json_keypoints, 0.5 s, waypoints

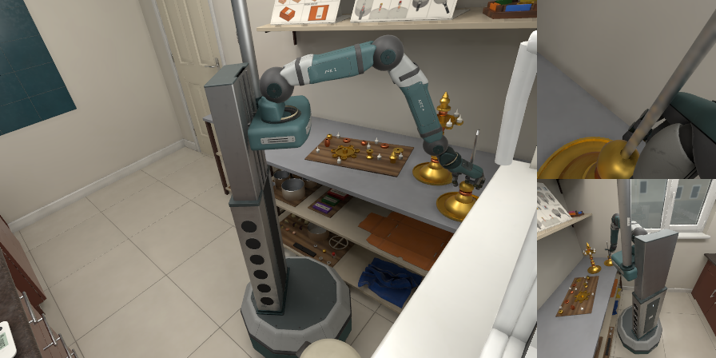R 701 25 108, 12 29 -95, 92 -39 0, 35, tips 14 12 124, 15 81 126, 7 44 65. Base. Camera 244 -1036 865, -21 82 -53, 98 15 -15
{"arm": {"points": [686.5, -9.5, 222.1, 675.8, 35.5, 108.0, 727.0, 14.1, 108.2], "thumb": [13.6, 12.1, 124.5], "index": [15.4, 81.0, 125.7], "middle": [6.7, 44.0, 65.1]}, "base": [0.0, 0.0, 0.000]}

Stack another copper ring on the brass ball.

{"arm": {"points": [672.0, -37.3, 228.2, 662.6, 8.5, 114.0, 714.0, -15.9, 114.2], "thumb": [14.7, 11.0, 124.5], "index": [15.4, 82.7, 125.6], "middle": [5.7, 43.1, 73.4]}, "base": [0.1, 0.0, 0.000]}
